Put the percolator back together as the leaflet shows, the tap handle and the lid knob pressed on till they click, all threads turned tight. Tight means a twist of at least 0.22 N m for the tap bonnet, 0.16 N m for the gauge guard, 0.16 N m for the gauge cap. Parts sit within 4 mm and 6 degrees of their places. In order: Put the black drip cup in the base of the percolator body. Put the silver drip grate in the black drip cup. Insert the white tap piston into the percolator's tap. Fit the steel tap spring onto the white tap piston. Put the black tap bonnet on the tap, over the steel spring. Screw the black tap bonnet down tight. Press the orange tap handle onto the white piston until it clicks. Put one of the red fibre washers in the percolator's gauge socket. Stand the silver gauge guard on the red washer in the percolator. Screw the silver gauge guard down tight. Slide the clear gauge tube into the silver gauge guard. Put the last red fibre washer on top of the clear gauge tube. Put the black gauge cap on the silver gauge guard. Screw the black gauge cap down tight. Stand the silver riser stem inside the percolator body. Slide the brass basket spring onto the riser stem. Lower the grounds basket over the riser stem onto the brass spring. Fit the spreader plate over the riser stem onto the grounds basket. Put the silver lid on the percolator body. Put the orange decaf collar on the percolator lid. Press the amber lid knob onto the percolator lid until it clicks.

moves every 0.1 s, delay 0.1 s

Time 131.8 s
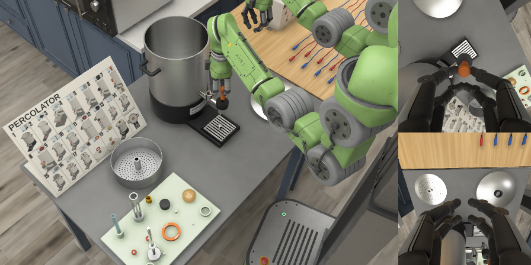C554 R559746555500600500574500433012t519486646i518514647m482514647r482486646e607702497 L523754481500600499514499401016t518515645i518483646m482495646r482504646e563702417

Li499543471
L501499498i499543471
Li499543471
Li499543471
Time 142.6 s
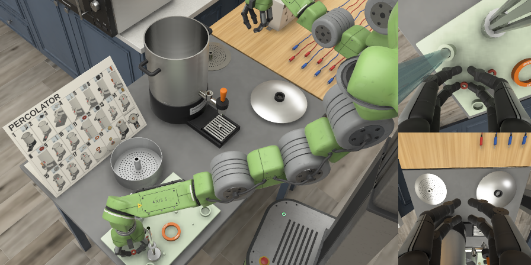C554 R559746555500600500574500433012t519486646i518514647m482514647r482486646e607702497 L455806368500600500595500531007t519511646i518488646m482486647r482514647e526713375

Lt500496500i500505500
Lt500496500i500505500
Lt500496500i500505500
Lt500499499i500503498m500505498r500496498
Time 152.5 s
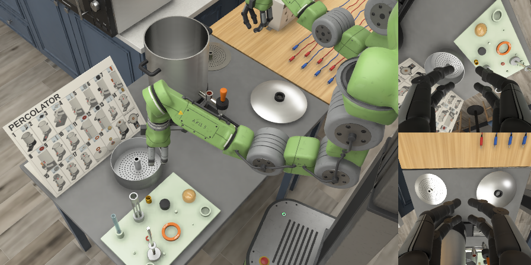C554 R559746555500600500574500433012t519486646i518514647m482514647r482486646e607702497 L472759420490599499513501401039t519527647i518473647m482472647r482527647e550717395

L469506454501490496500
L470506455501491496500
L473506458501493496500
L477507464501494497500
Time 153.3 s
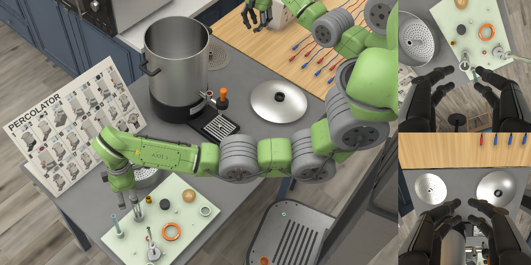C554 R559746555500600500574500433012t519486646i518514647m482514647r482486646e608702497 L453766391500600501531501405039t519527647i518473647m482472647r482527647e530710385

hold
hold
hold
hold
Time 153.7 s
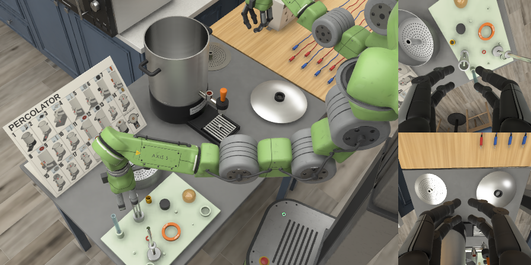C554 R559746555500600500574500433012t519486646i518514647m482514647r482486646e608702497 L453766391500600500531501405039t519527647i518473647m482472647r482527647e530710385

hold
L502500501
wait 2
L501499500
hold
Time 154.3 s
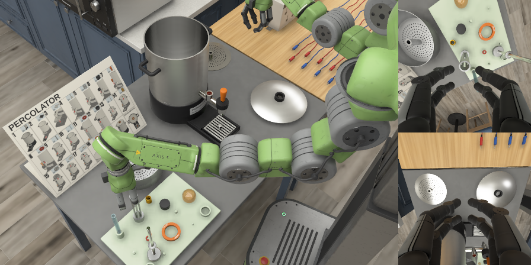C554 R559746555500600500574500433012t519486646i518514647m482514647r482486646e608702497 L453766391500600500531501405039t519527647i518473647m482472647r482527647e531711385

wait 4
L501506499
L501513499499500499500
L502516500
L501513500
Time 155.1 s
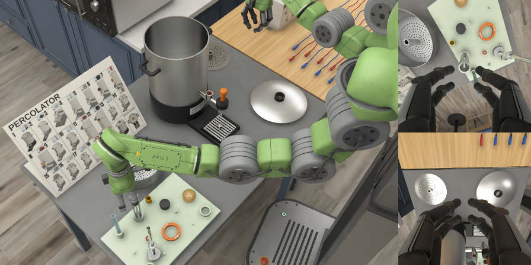C554 R559746555500600500574500433012t519486646i518514647m482514647r482486646e608702497 L453769391500600500531500405039t519527647i518473647m482472647r482527647e530711385

L501508500
hold
hold
L502499499t500497500i500503500m500503500r500497500
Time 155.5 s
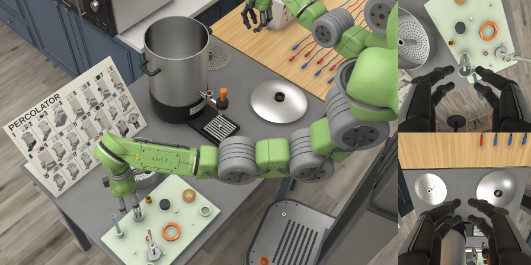C554 R559746555500600500574500433012t519486646i518514647m482514647r482486646e608702497 L453773391501600500531499405039t519527647i518473647m482472647r482527647e530713386

Lt500495500i500505500m500505500r500494500
Lt500495500i500505500m500505500
Lt500495500i500505500m500505500r500494500
Lt500495500i500505500m500505500r500494500
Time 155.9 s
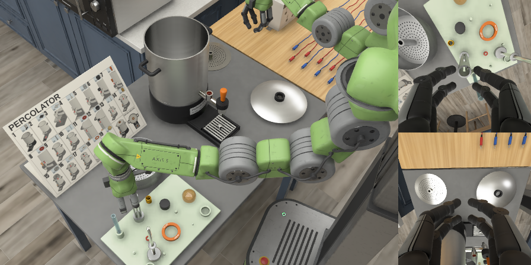C554 R559746555500600500574500433012t519486646i518514647m482514647r482486646e608702497 L453773391501600500531499405030t519523647i518477647m482476647r482523647e530713385

Lt500495500i500505500m500505500r500494500
Lt500495500i500505500m500505500r500494500
Lt499500500i500501500m500506500r500494500
Lt500501500m500506500r500494500
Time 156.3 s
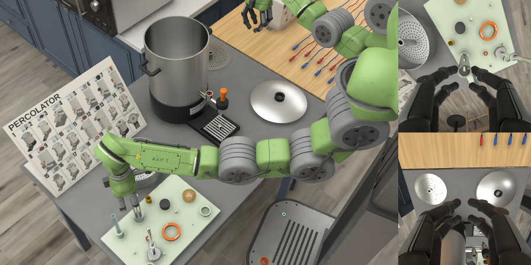C554 R559746555500600500574500433012t519486646i518514647m482514647r482486646e608702497 L453773391501600500531499405022t519518647i518480647m482482647r482516647e530713386

Lm500506500r500494500
Lm500506500r500494500
Lm500506500r500494500
Lm500506500r500495500
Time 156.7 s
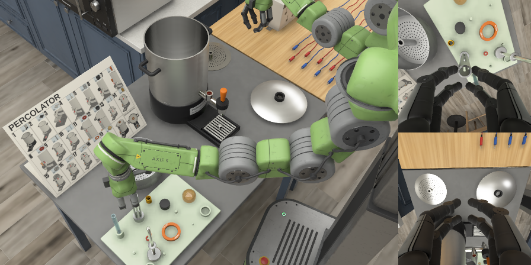C554 R559746555500600500574500433012t519486646i518514647m482514647r482486646e608702497 L453773391501600500531499405024t518520647i518480647m482489647r482509647e530713385

Lt500498499i500503499m500502499r500498499
Lt500491497i500512496m500509495r500490495
Lt500485495i500521492m500518490r500482490
Lt500482492i500526488m500523487r500477486
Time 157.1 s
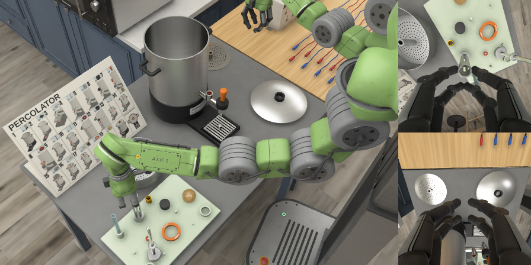C554 R559746555500600500574500433012t519486646i518514647m482514647r482486646e608702497 L453773391501600500531499405021t519518647i518481647m482493646r482505646e530713386

hold
Lt500483493r500477487
Li500526489
hold
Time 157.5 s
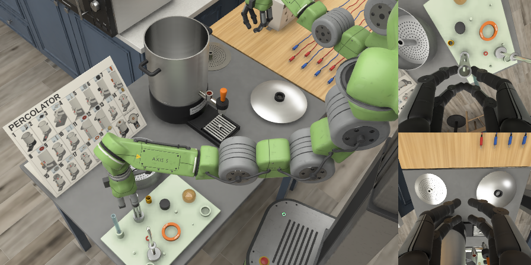C554 R559746555500600500574500433012t519486646i518514647m482514647r482486646e608702497 L453773391501600500531499405019t519517646i518482646m482494646r482504646e530713385

L501497500
L501490500
L501481500
L501474500
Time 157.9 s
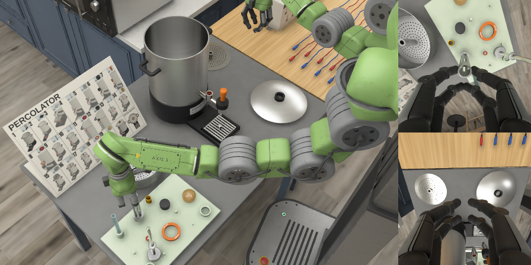C554 R559746555500600500574500433012t519486646i518514647m482514647r482486646e608702497 L453770391500600499531499405019t519517646i518482646m482494646r482504646e530712386

L502472501
L505474506500498500500
L510478513500495500500
L517481525500490500500
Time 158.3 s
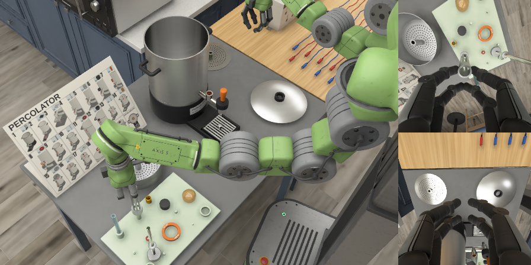C554 R559746555500600500574500433012t519486646i518514647m482514647r482486646e608702497 L454760393500600500533500406019t518517646i518483646m482494646r482504646e530708386

L523482534500485500500
L526484538500482500500
L526485537501480499500
L525487535501480499500
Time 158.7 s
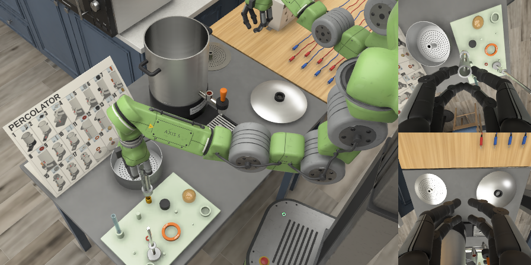C554 R559746555500600500574500433012t519486646i518514647m482514647r482486646e608702497 L463753406499600499552500415019t518517646i518483646m482494646r482504646e537706391

L523488532500480499500
L521489529500480499500
L520489527501480500500
L519490526501480500500
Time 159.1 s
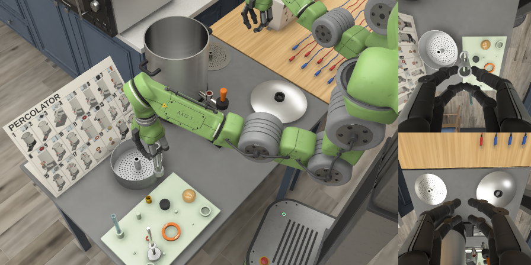C554 R559746555500600500574500433012t519486646i518514647m482514647r482486646e607702497 L472748419499600499574500433019t518517646i518483646m482494646r482504646e543702395

L520490525501480500500
L519490524500480499500
L518490523500480499500
L518491523500480500500
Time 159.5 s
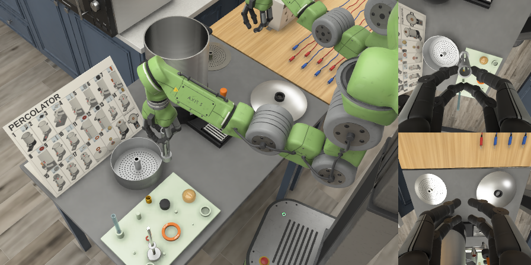C554 R559746555500600500574500433012t519486646i518514647m482514647r482486646e607702497 L479745430499600499590500456019t518517646i518483646m482494646r482504646e548698398

L518491523501481500500
L518491523501481500500
L518491523500480500500
L518491523500480500500
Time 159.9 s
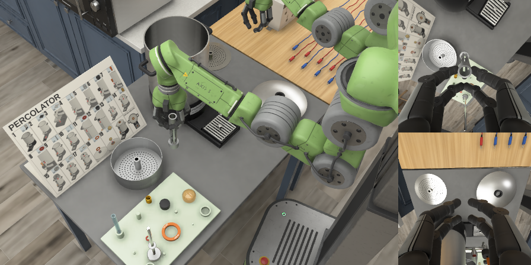C554 R559746555500600500574500433012t519486646i518514647m482514647r482486646e607702497 L486741440499600499599501483019t518517646i518483646m482494646r482504646e552693401

L518490524501480500500
L518491525501480499500
L519491525500480499500
L519491526500480500500
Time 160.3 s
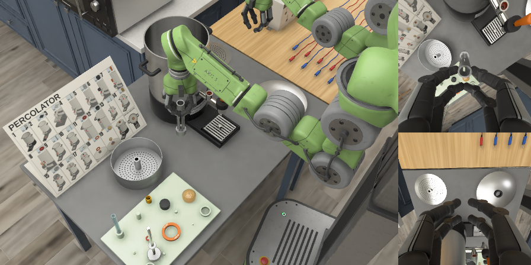C554 R559746555500600500574500433012t519486646i518514647m482514647r482486646e607702497 L493738450500600499599500512019t518517646i518483646m482494646r482504646e554692405

L520491527500480500500
L521490529501480500500
L522490530501481500500
L523490534501480500500
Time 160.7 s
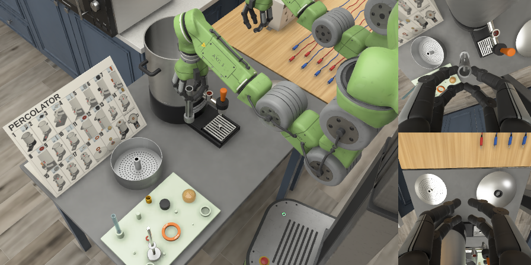C554 R559746555500600500574500433012t519486646i518514647m482514647r482486646e607702497 L501734462499600499592501539019t518517646i518483646m482494646r482504646e556690410

L525490537500480500500
L527490540500480500500
L528491541501482500500
L525494536501485500500
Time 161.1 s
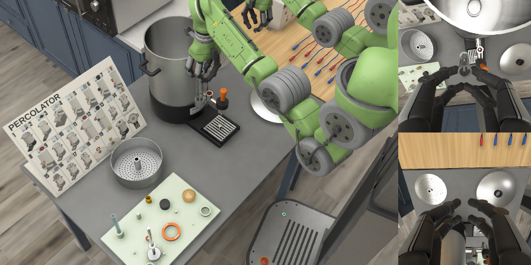C554 R559746555500600500574500433012t519486646i518514647m482514647r482486646e607702497 L511730478500600498578501563019t518517646i518483646m482494646r482504646e557684417

L521497529501488500500
L514502518501492500500
L507505508501496500500
L502504501
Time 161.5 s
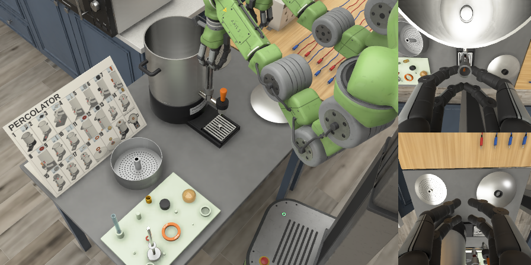C554 R559746555500600500574500433012t519486646i518514647m482514647r482486646e607702497 L519730489500600498567501574019t518517646i518483646m482494646r482504646e559681425

L501501499
hold
hold
hold
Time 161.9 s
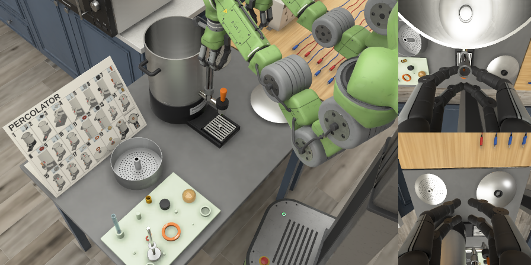C554 R559746555500600500574500433012t519486646i518514647m482514647r482486646e607702497 L519731490500600499567501574019t518517646i518483646m482494646r482504646e559682425

hold
L500499497
hold
L500498497
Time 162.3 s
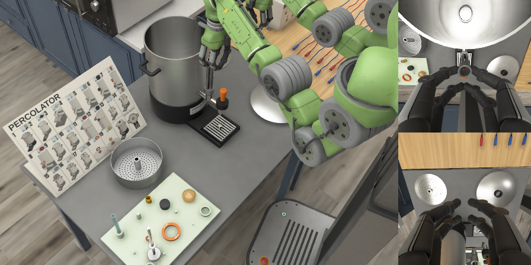C554 R559746555500600500574500433012t519486646i518514647m482514647r482486646e607702497 L519731490500600499567501574019t518517646i518483646m482494646r482504646e559682425

hold
hold
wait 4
L501501498
Re499499501 L501502497501500500500e499508500
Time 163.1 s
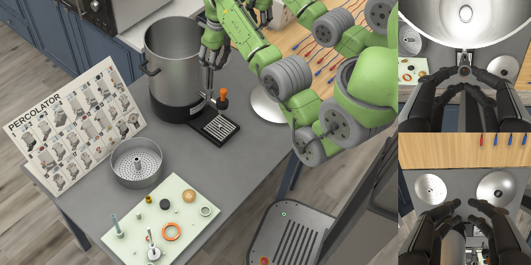C554 R559746555500600500574500433012t519486646i518514647m482514647r482486646e607702497 L519731490500600499567501574019t518517646i518483646m482494646r482504646e559682425

Re499498501 L502503497e499511500
L501502498
L501500499
hold
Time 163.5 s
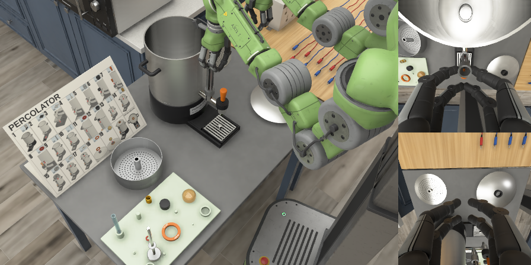C554 R559746555500600500574500433012t519486646i518514647m482514647r482486646e608701497 L519732489500600500567500574019t518517646i518483646m482494646r482504646e559685425

L501500498
hold
hold
hold
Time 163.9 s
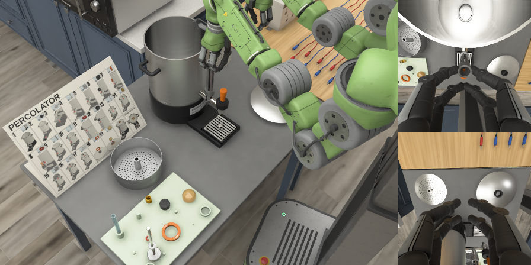C554 R559746555500600500574500433012t519486646i518514647m482514647r482486646e608701497 L519733489500600500567500574019t518517646i518483646m482494646r482504646e559685425

L500500498500501500500
L500500497500507500500
L499500497501514500500
L498500496501518500500
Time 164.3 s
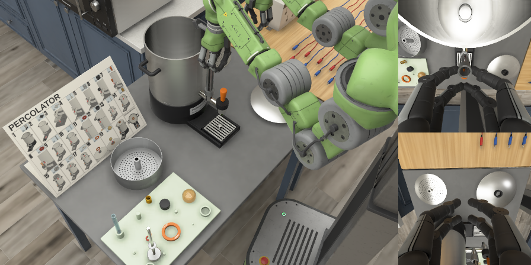C554 R559746555500600500574500433012t519486646i518514647m482514647r482486646e608701497 L519733489500600500570500572019t518517646i518483646m482494646r482504646e559685425

L498499496500519500500
L498500497500519500500
L498500498500519500500
L498500497500519500500
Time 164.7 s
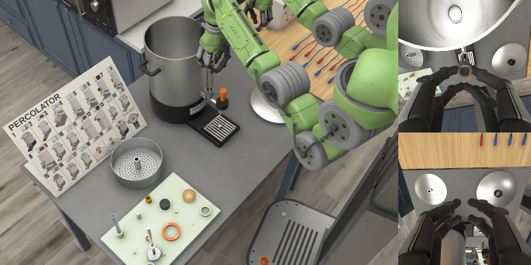C554 R559746555500600500574500433012t519486646i518514647m482514647r482486646e608701497 L518733488500600500586500551019t518517646i518483646m482494646r482504646e559687424

L498500497500519500500
L498500497500519500500
L498500498500519500500
L498499498501519500500
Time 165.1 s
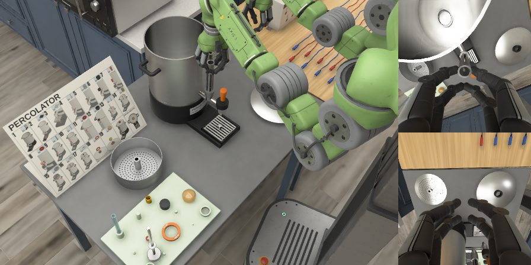C554 R559746555500600500574500433012t519486646i518514647m482514647r482486646e608701497 L517734488500600500597500526019t519517646i518482647m482494646r482504646e558688425

L498500498501518500500
L498501499500518500500
L498501499500518500500
L499501499500512500500
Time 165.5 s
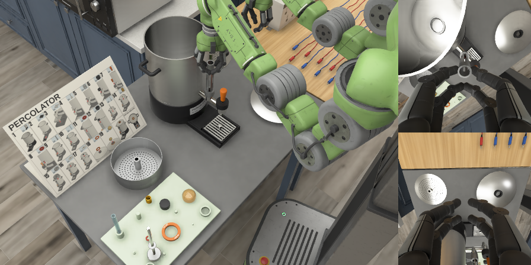C554 R559746555500600500574500433012t519486646i518514647m482514647r482486646e608701497 L516734488500600500600500500019t519517646i518482647m482494646r482504646e557690425

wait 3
Lt500487495i500520492m500517491r500483491
Lt500496499i500507498m500506498r500494498
Lt500501500i500499500m500499500r500501500
Lt500501500i500499500m500499500
L501501498500499500500t500502500i500499500m500498500r500501500
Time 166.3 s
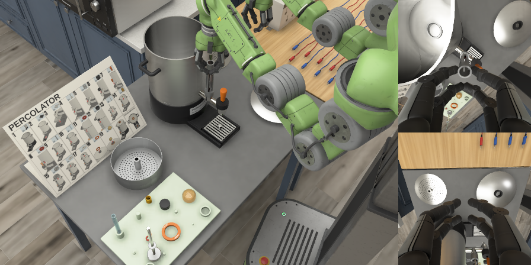C554 R559746555500600500574500433012t519486646i518514647m482514647r482486646e608701497 L515734488500600500599500489021t518518647i518481647m482493646r482505646e557690425

L502501498500496500500t500502500i500498500r500502500
L504499498500479500500t500505500i500495500m500493500r500507500
Re499499501 L507498499500461500500t500505500i500494500m500488500r500514500e503495499
L508498500500451500500t500502500i500497500m500489500r500514500e503495500
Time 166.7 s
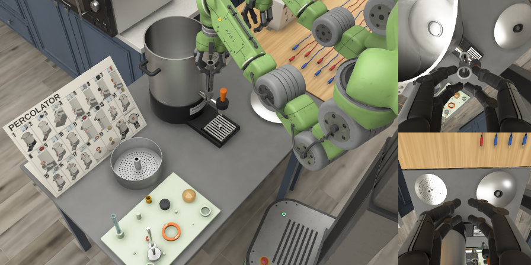C554 R559746555500600500574500433012t519486646i518514647m482514647r482486646e608701497 L516734488500600500600500500027t518521647i518478647m482490646r482508646e557690425

L508499501500449500500t500499499i500501499m500492500e503499501
L507499502500449500500t500498499i500503499e502497502
Re498503502 L506499503500452500500t500497500i500503500m500503500r500497500e502496503
L503498502500469500500t500496500i500504500e500496503
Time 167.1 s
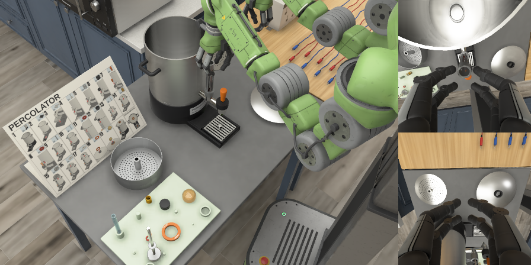C554 R559746555500600500574500433012t519486646i518514647m482514647r482486646e608701497 L519734489500600500576500565030t518523646i518476646m482479646r482521646e559689425

Li500504500r500496500
Lt500496500i500505500m500503500r500497500
L500499498500504500500t500499500i500502500
L499499496500520500500t500493497i500511496m500510496r500490496
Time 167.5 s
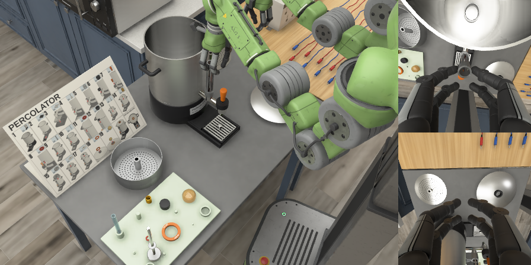C554 R559746555500600500574500433012t519486646i518514647m482514647r482486646e608702497 L519734490500600500555500583023t518519646i518480647m482483646r482517646e559688425

L497499494501539500500t500487495i500519492m500518492r500482492
L495500494501549500500t500484493i500524489m500521490r500479490
L494499495500551500500m500514494r500486494
L493499496500551500500t500484494i500524490m500512495r500487495
